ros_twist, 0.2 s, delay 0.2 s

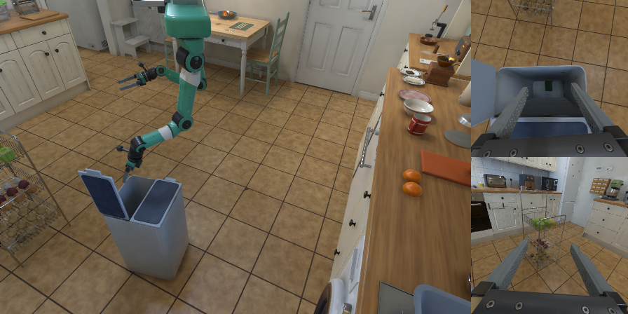R 405 -160 979, 95 24 -21, 25 -97 1, 80. L 366 301 695, 40 -13 -90, -32 -95 0, 80. Base. Camera 9 1395 1720, -14 -74 -65, -99 16 4

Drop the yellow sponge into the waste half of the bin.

right_twist: {linear: {x: 0.000, y: 0.000, z: 0.000}, angular: {x: 0.00, y: 0.00, z: 0.00}}
right_gripper: {position: 0.080}
left_twist: {linear: {x: 0.000, y: 0.000, z: 0.000}, angular: {x: 0.00, y: 0.00, z: 0.00}}
left_gripper: {position: 0.080}
cmd_vel: {linear: {x: 0.000, y: 0.000}, angular: {z: 0.00}}
